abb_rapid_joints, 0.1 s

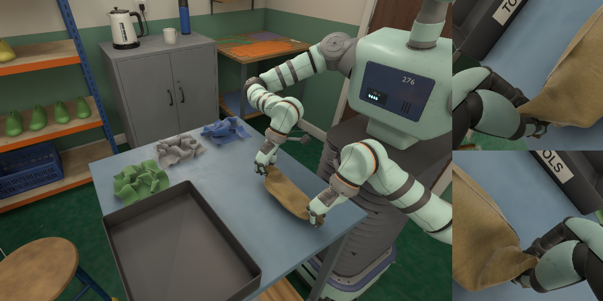R joints 58 43 -52 118 80 -117 111, 465 -105 37, -19 0 -98, 98 0 -19, 0, tips 11 32 105, 18 43 106, 2 41 105. L joints 45 32 -36 117 75 -127 99, 468 104 38, -18 0 -98, -98 7 18, 0, tips 12 -30 106, 18 -43 106, 3 -41 106. Torso joints 202. Base. Camera 881 332 576, -42 -68 -60, -85 53 -1
T_ROB_R: MoveAbsJ [57.7,43.2,-51.8,117.7,79.6,-117.1,110.9], vmax, fine, tool0;
T_ROB_R: g_MoveTo 0.0;
T_ROB_R: Set_thumb [11.1,32.3,104.7];
T_ROB_R: Set_index [17.7,42.7,105.5];
T_ROB_R: Set_middle [2.3,41.0,104.6];
T_ROB_L: MoveAbsJ [45.4,32.0,-35.7,117.3,74.9,-127.4,98.9], vmax, fine, tool0;
T_ROB_L: g_MoveTo 0.0;
T_ROB_L: Set_thumb [12.5,-30.0,105.9];
T_ROB_L: Set_index [17.7,-43.0,105.8];
T_ROB_L: Set_middle [3.3,-40.8,106.2];
Set_torso [201.8];
Set_base [0.0,0.0,0.0];

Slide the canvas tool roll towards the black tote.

T_ROB_R: MoveAbsJ [60.5,41.8,-50.3,110.2,83.1,-115.3,105.5], vmax, fine, tool0;
T_ROB_R: Set_thumb [17.0,66.6,85.4];
T_ROB_R: Set_index [15.1,20.4,92.8];
T_ROB_R: Set_middle [4.6,30.5,98.8];
T_ROB_L: MoveAbsJ [50.0,31.0,-34.2,109.1,79.8,-127.1,95.8], vmax, fine, tool0;
T_ROB_L: Set_thumb [17.8,-68.6,85.0];
T_ROB_L: Set_index [15.2,-19.7,92.8];
T_ROB_L: Set_middle [4.9,-27.5,98.0];
Set_base [0.1,0.0,0.0];
